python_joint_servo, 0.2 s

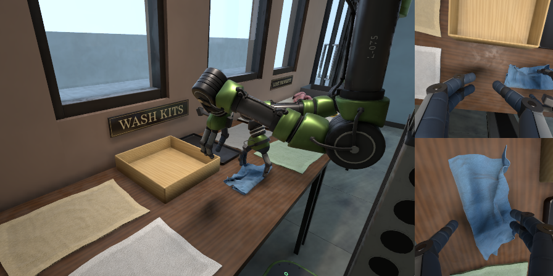R joints -33 1 83 24 -112 42, 349 -7 58, 7 0 -100, 99 -11 7, 92, tips 0 -55 146, 12 54 147, -12 54 147. L joints 13 -14 122 43 -105 87, 389 215 204, 14 0 -99, 1 -100 1, 30, tips 0 24 146, 12 -23 147, -12 -23 147. Torso joints 789. Base. Camera -16 749 546, 58 -71 -41, -76 -64 4
right.servo_j([-0.568, 0.022, 1.449, 0.416, -1.953, 0.738])
right.gripper.move(0.092)
right.move_thumb(0.000, -0.055, 0.146)
right.move_index(0.012, 0.054, 0.147)
right.move_middle(-0.012, 0.054, 0.147)
left.servo_j([0.232, -0.243, 2.121, 0.745, -1.840, 1.522])
left.gripper.move(0.030)
left.move_thumb(0.000, 0.024, 0.146)
left.move_index(0.012, -0.023, 0.147)
left.move_middle(-0.012, -0.023, 0.147)
torso.move(0.789)
base.move(0.000, 0.000, 0.000)

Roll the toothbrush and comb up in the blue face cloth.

right.servo_j([-0.582, 0.056, 1.373, 0.381, -1.974, 0.642])
right.move_index(0.012, 0.054, 0.146)
left.servo_j([0.270, -0.259, 2.128, 0.745, -1.836, 1.468])
